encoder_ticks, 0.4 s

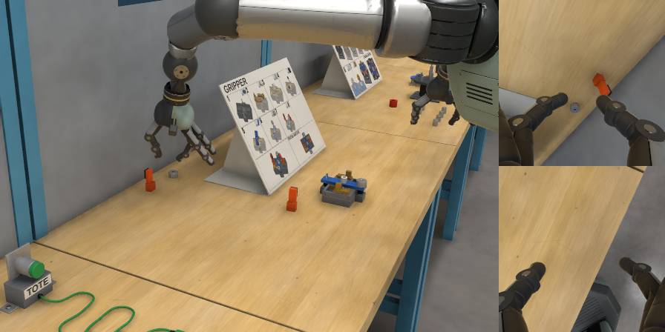R joints 108 41 -123 124 -72 -22 -73, 501 -247 145, 35 -18 -92, -44 -90 0, 89, tips 0 -54 146, 23 103 129, 0 53 147, -23 102 129. L joints 97 62 -114 78 -60 1 -10, 609 500 115, 24 3 -97, 45 88 14, 33, tips 0 26 145, 23 -101 130, 0 -25 147, -23 -103 129. Torso joints 830. Base. Camera -632 969 619, 81 -45 -37, -47 -88 4
3277,2511,649,3463,1229,1795,1221,89,0,-54,146,23,103,129,0,53,147,-23,102,129,3151,2751,753,2940,1364,2056,1936,33,0,26,145,23,-101,130,0,-25,147,-23,-103,129,830,0,0,2048

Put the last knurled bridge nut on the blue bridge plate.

3277,2511,649,3462,1229,1795,1220,89,0,-54,145,23,102,129,0,53,147,-23,103,129,3061,2666,836,2726,1397,2092,2217,33,0,27,144,23,-104,128,0,-24,147,-23,-103,129,830,0,0,2048
